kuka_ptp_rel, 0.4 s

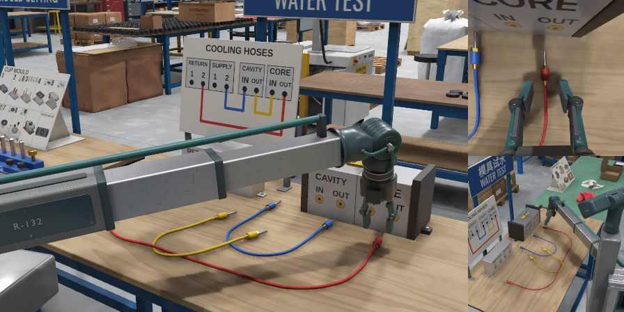R joints -37 95 190 229 10 -84 -43, 758 586 67, 4 26 -96, 99 -17 0, 40. Torso joints 567. Base. Camera 812 -577 610, -31 90 -32, 95 32 -1

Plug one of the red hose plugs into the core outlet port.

PTP_REL {A1 -0.56, A2 -2.37, A3 2.3, A4 1.8, A5 -0.20, A6 2.61, A7 0.88}
